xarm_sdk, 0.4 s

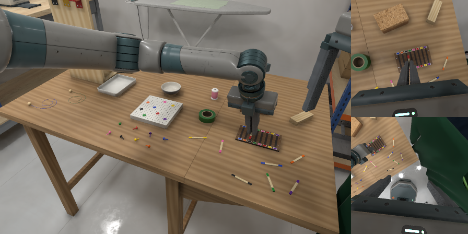R 656 -25 300, 0 0 -100, 0 -100 0, 128. L 751 253 41, 30 7 -95, 57 -82 11, 5. Camera 272 -188 557, 33 72 -61, 91 -42 -1
right.set_servo_cartesian([655.8, -25.4, 299.7, 179.8, 0.1, 0.0])
right.set_gripper_position(850)
left.set_servo_cartesian([751.4, 252.8, 41.0, 173.2, -16.4, 36.6])
left.set_gripper_position(31)

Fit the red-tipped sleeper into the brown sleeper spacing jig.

right.set_servo_cartesian([655.9, -25.9, 299.6, 179.9, 0.0, -0.1])
left.set_servo_cartesian([799.8, 213.8, 32.1, 169.6, -19.8, 43.9])
left.set_gripper_position(0)
